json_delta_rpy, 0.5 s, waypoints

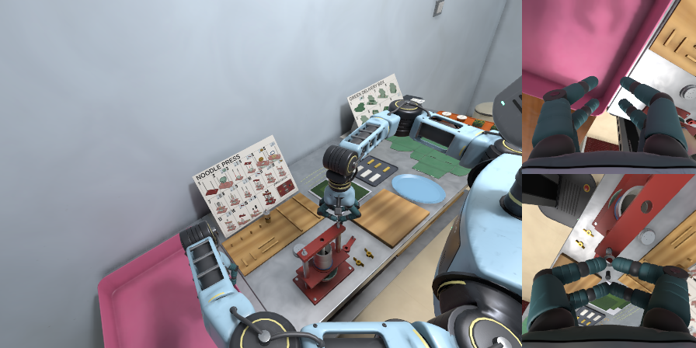R 390 -25 224, 0 0 -100, 91 42 0, 5, tips 18 -10 110, 19 11 110, -19 7 108, -19 -6 108. L 564 330 175, 0 0 -100, 18 -98 0, 28, tips 18 22 131, 19 -22 131, -19 -23 131, -19 23 131. Base. Camera 161 458 832, 59 -53 -61, -75 -64 -17

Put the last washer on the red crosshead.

{"right": {"position": {"x": -0.6, "y": 1.0, "z": -5.8}, "grip": 0.00, "thumb": {"thumb_x": -0.1, "thumb_y": 2.7, "thumb_z": -1.6}, "index": {"index_x": 0.0, "index_y": -5.9, "index_z": -4.4}, "middle": {"middle_x": 0.0, "middle_y": -3.0, "middle_z": -1.5}, "ring": {"ring_x": 0.0, "ring_y": 2.6, "ring_z": -2.0}}, "left": {"position": {"x": -0.1, "y": 0.2, "z": 0.1}, "grip": 0.26, "thumb": {"thumb_x": 0.0, "thumb_y": -0.5, "thumb_z": 0.0}, "index": {"index_x": 0.0, "index_y": 0.1, "index_z": -0.2}, "middle": {"middle_x": 0.0, "middle_y": 0.2, "middle_z": 0.0}, "ring": {"ring_x": 0.0, "ring_y": 0.5, "ring_z": -0.1}}, "base": {"forward": 0.1, "left": 0.1, "turn_left": 0.0}}
